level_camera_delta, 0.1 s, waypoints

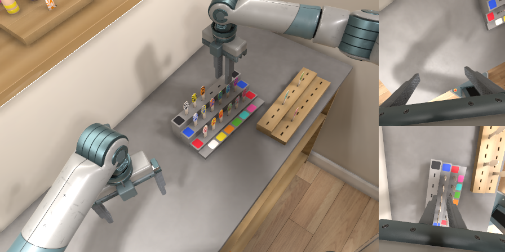R 45 782 721, -1 100 0, 72 0 -69, 28. L -189 739 293, 0 100 0, 88 0 48, 128. Base. Camera 952, -7 82 57, 100 8 0

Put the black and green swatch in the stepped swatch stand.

R610510530501502499500 L500500500500500500500 B500500500
